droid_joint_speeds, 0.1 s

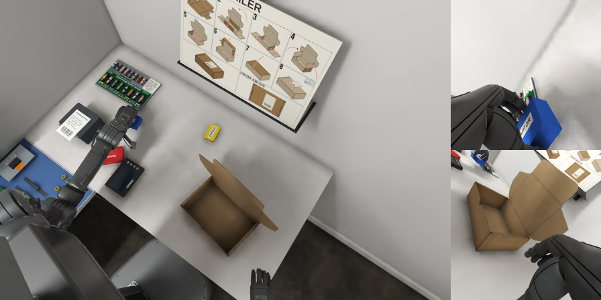R joints -36 64 -1 126 60 -27 -15, 344 -260 131, 13 11 -98, 74 65 17, 78, tips 12 -6 105, 18 85 106, 3 85 105, -11 85 102, -24 84 88. L joints -8 15 22 95 -8 -43 7, 433 498 58, 7 40 -91, -91 -35 -22, 48, tips 13 -8 104, 18 -67 105, 4 -68 105, -10 -64 103, -23 -64 91. Torso joints 835. Base. Camera 321 -158 1112, 26 27 -93, 72 -70 0

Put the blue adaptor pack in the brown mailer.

[0.00, 0.00, 0.00, 0.00, 0.00, 0.00, 0.00, 0.03, 0.000, 0.000, 0.000, 0.000, 0.000, 0.000, 0.000, 0.000, 0.000, 0.000, 0.000, 0.000, 0.000, 0.000, 0.000, 0.00, 0.00, 0.00, 0.00, 0.00, 0.00, 0.00, 0.59, 0.000, 0.000, 0.000, 0.000, 0.000, 0.000, 0.000, 0.000, 0.000, 0.000, 0.000, 0.000, 0.000, 0.000, 0.000, 0.000, 0.000, 0.000, 0.00]
